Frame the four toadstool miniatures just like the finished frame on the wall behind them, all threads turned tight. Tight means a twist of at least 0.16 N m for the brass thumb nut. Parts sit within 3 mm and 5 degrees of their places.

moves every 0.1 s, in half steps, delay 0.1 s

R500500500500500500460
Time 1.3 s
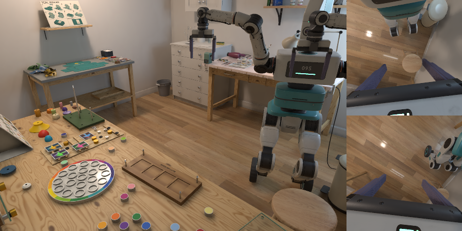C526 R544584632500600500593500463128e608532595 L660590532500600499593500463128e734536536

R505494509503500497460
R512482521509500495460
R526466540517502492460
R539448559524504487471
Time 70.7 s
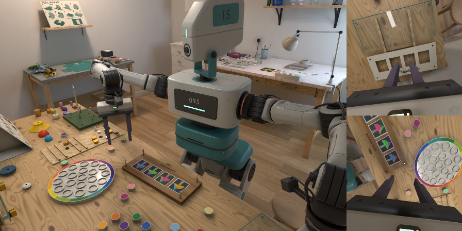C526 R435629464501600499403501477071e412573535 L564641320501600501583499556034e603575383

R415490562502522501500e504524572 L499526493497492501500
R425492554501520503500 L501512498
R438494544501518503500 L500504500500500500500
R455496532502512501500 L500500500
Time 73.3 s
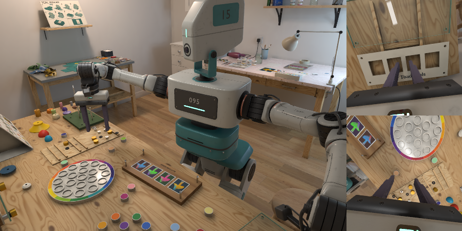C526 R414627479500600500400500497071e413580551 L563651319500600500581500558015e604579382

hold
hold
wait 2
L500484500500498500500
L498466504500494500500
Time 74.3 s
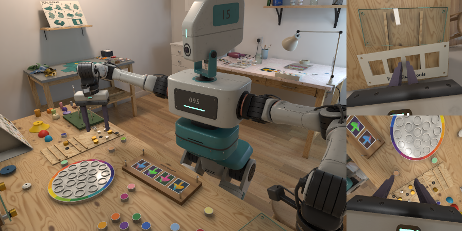C526 R414627479500600500400500497071e413580551 L557637328500600499567500575015e606573384

L441482581502464501500e512478512
L440494585502464501500
L440500585502464501500
L440500585502462501500
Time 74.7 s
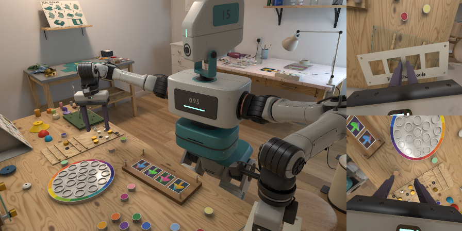C526 R414627478500600500400500497071e413580551 L544635346500600499543501590015e607569386

L440500585502462501500
L440500585502464501500e477474503
L439500582502464501500
L439500582500464500500
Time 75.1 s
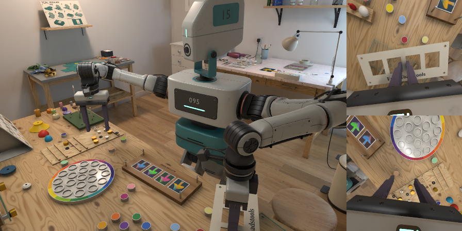C526 R414627479500600500400500497071e413580551 L530635365501600499516500599015e603564387

L440500585500464500500
L440498585502462501500
L440498585501462503500e450468508
L440500583502464501500e444466512
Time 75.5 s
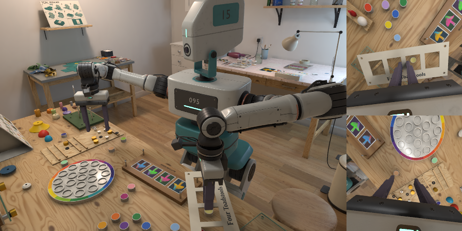C526 R414627478500600500400500497071e413580551 L518635382500600499491501600015e592558388

L440500583502464501500
L439500582500464500500
L438498584499464502500
L440498585501464503500
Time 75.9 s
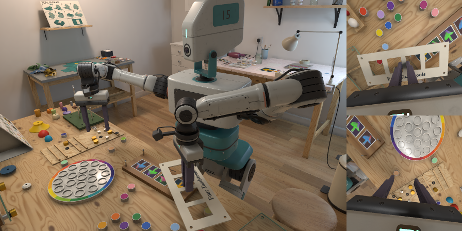C526 R414627478500600500400500497071e413580551 L505635400500600499464501593015e577551391

L440500583502462501500e428470533
L439500582502462501500e425470540
L438500584500464500500
L441504581500466500500
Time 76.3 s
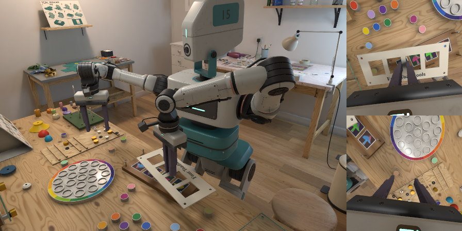C526 R414627479500600500400500497071e413580551 L490636421501600500437501578015e560545400

L450510572501468503500
L459516556501474503500
L475520535500482500500
L487520518500488500500
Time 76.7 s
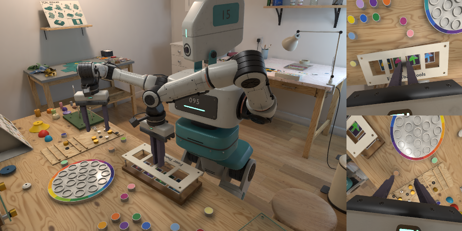C526 R414627479500600500400500497071e413580551 L482639431501600499425501566015e548544408

L495512506
L500504500
hold
hold
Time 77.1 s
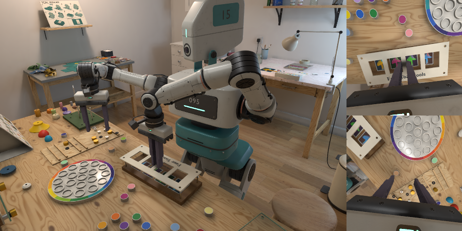C526 R414627478500600500400500497071e413580551 L482641432500600500423500564015e547545408

L500502500
L503504499
L503504499500502500500
L501504498
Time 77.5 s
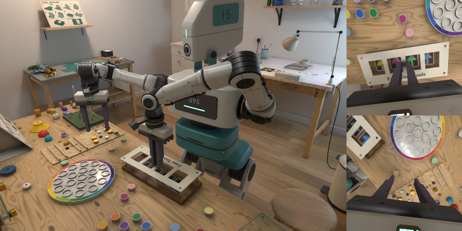C526 R414627478500600500400500497071e413580551 L482641432500600500424500565015e547545408

hold
hold
L502500501
hold
L500500500
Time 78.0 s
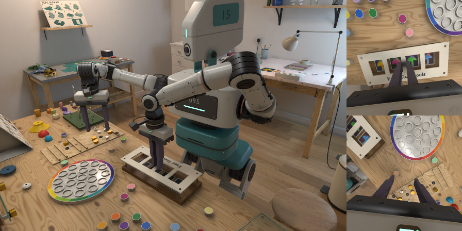C526 R414627479500600500400500497071e413580551 L482642432500600500424500565015e547545408

hold
hold
L500504500
L500508500
L500510500501500503500
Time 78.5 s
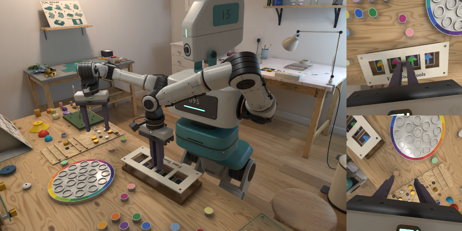C526 R414627479500600500400500497071e413580551 L482643432500600500424500565015e546545408

L500510500
L500510500500500500500
L500512500
L500512500
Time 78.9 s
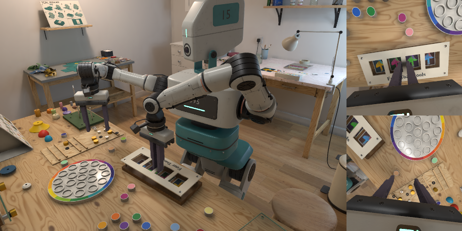C526 R414627479500600500400500497071e413580551 L482645432499600500424500565015e546546407

L500512500
L500500500500500500500
hold
hold
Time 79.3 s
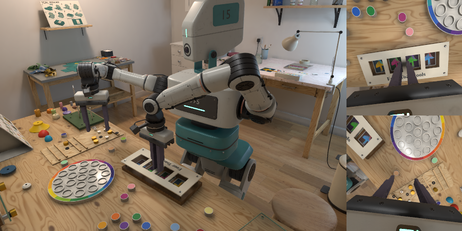C526 R414627479500600500400500497071e413580551 L482645432500600500424500565015e546546407

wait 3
L500502500
L499502497
L501504498
hold
L503504499
hold
L504504502
hold
L501502503
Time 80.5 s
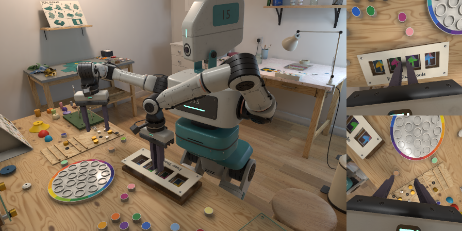C526 R414627478500600500400500497071e413580551 L483646432500600500424500565015e546546407

L497498503
L496498500
hold
L498500499502500501500
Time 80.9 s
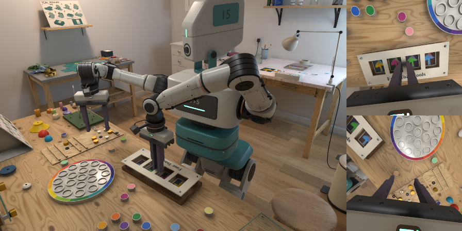C526 R414627478500600500400500497071e413580551 L482645432500600500424500565015e546546407

L498500499
L501500498
hold
hold
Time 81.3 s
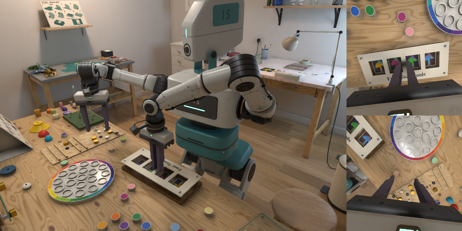C526 R414627478500600500400500497071e413580551 L482645432499600500424499565015e546546407

hold
L500502500
L500506500
L500510500
L500510500
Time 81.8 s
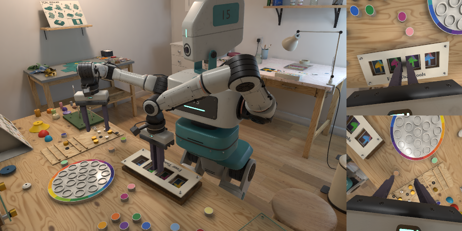C526 R414627479500600500400500497071e413580551 L482647432499600500424499565015e546547407

L500510500
L500510500
L500510500
L500510500
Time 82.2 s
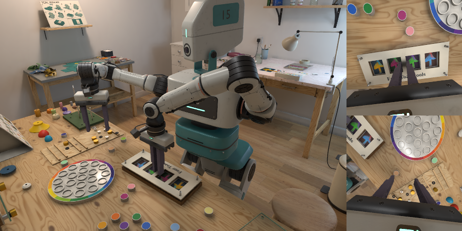C526 R414627479500600500400500497071e413580551 L482649432499600500424499565015e545548407

L500510500
L500510500
L500506500
hold
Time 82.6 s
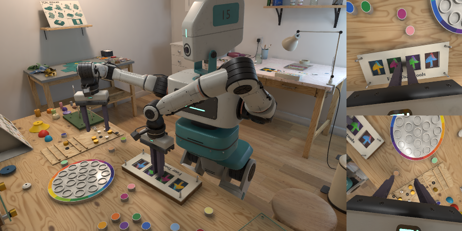C526 R414627478500600500400500497071e413580551 L482651432499600500424499565015e544548407

L500500500
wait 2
L500502500500500500515
hold
L500500500
hold
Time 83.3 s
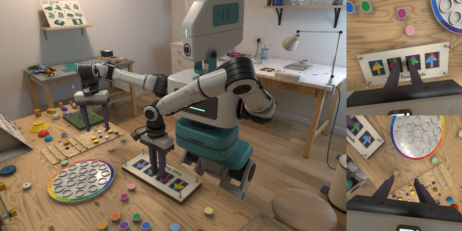C526 R414627479500600500400500497071e413580551 L482651432499600500424500565030e544548407

R497502507 L502492501
R490504522 L502478501
R482506545500500500460 L503456499500498500500
R471512568500500500460 L507434494500496500500
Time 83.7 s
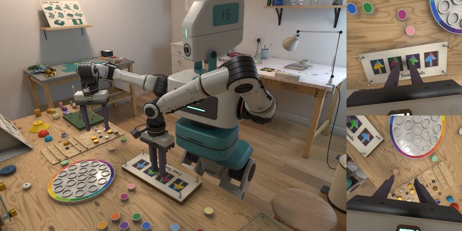C526 R412628484500600500400500497071e414583555 L483646432499600500424499564030e546546407

R462516584500500500460 L525432478500490500500
R459516595 L553452456500482500500
R459516595502498501460 L572472443501478498500
R460516592502498501477 L576484440501478498500
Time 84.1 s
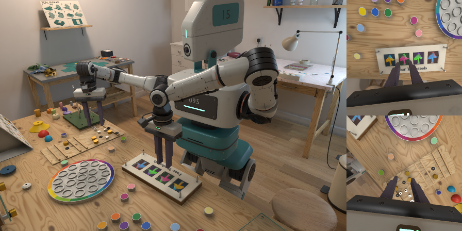C526 R402632506500600499400500496031e421594571 L495634422499600500415499553030e561541403

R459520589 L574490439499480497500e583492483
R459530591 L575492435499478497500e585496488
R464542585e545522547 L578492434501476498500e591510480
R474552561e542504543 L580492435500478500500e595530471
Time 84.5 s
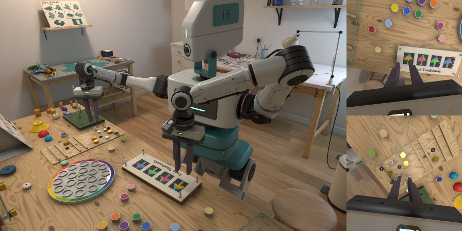C526 R395638523501600499400501496024e430601582 L510632410499600501408499540030e581542399

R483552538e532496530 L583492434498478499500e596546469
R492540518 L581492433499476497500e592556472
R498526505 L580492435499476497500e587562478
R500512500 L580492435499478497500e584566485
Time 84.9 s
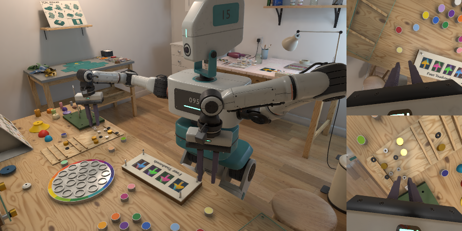C526 R392647529500600500400500496024e435601586 L530630394499600500402499521030e603554393

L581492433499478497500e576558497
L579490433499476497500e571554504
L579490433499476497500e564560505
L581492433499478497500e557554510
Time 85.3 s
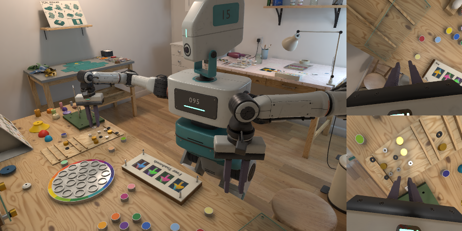C526 R392647529500600500400500496024e435601586 L548628379499600501400499503030e620568393

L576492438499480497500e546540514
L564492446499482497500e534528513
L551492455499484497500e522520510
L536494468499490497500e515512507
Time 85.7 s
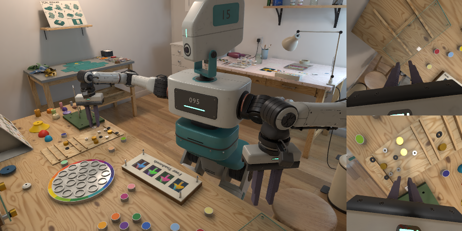C526 R392647529500600500400500496024e435601586 L561627368499600501401500490030e629576396

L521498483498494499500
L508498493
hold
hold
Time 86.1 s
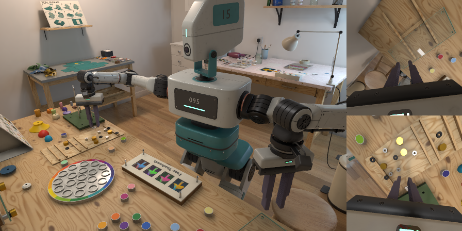C526 R392647529500600500400500496024e435601586 L563627367499600500401499488030e630577397

hold
R498484499
R497466492
R494452469
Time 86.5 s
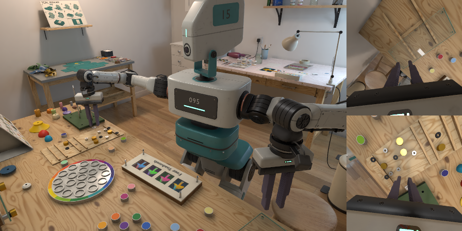C526 R392642527500600500400500496024e434600585 L563627367500600500401500488030e630577397

R491448443
R484470418
R484500405
R486532424
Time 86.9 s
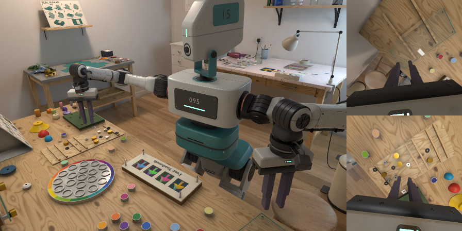C526 R389638509501600501400501496024e423595573 L563627367500600500401500488030e630577397

R491552452
R495548478 L500500500
R498532490
R501516498
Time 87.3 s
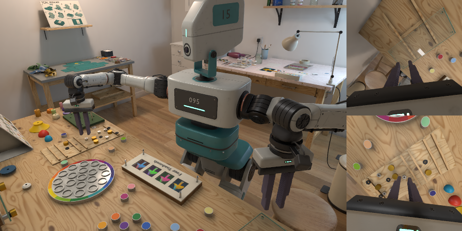C526 R388647504500600501400500496024e421594570 L563627367500600500401500488030e630577397

hold
hold
hold
R498506499
R498514499
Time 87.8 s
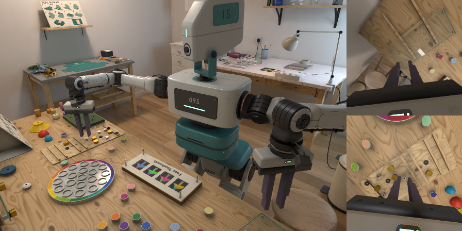C526 R388648504500600500400500496024e421595570 L563627367500600500401500488030e630577397

R500520500
R502522501
R500518500
R500514500
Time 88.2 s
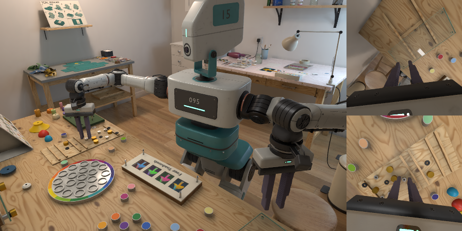C526 R388652504500600500400500496024e421595571 L563627367500600500401500488030e630577397

R500508500
R500504500
hold
R500500500500500500483
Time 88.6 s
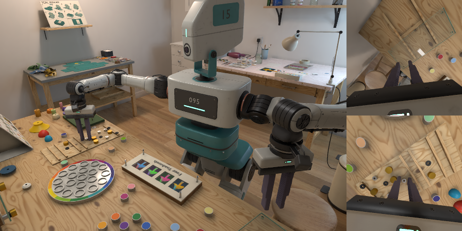C526 R388654504500600500400500496024e421595571 L563627367500600500401500488030e630577397

hold
hold
hold
hold
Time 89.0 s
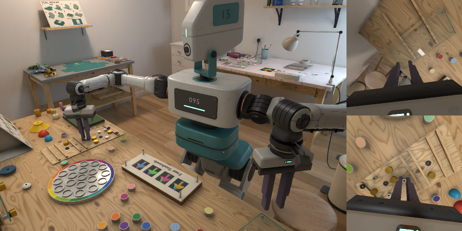C526 R388653504500600500400500496013e421595571 L563627367500600500401500488030e630577397

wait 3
R500484500
R503464499
R511440490500502500500
R523426478
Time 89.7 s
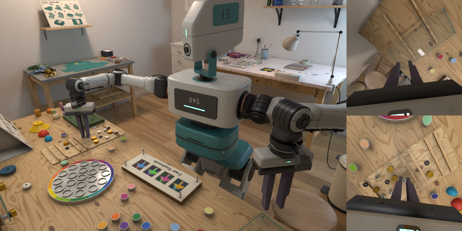C526 R389646504500600500400500497013e421594570 L563627367500600500401500488030e630577397

R547438460500502500500
R566460442500504500500
R576480434500504500500
R580492431501504498500
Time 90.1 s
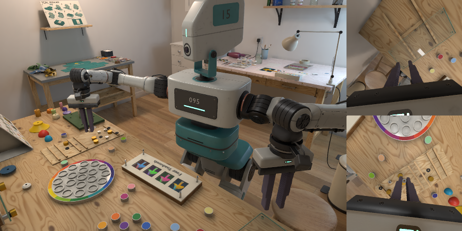C526 R402636492499600500400499499013e416592562 L563627367500600500401500488030e630577397

R582500430
R584502431499502497500
R583500432498504499500e481482436
R584500435498504499500e484476429
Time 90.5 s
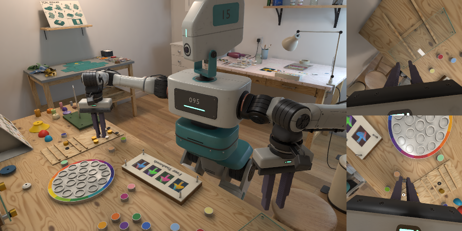C526 R421636477499600500400499501013e411588548 L563627367500600500401500488030e630577397

R586500436498504499500
R587500439498504499500
R587500439499504497500
R587500439
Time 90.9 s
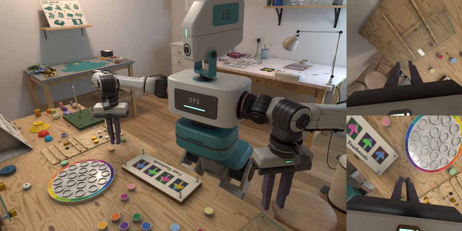C526 R440636463499600500400499504013e409584529 L563627367500600500401500488030e630577397

R589500439498504499500e511474404
R592500443
R591498445498504499500
R591500445
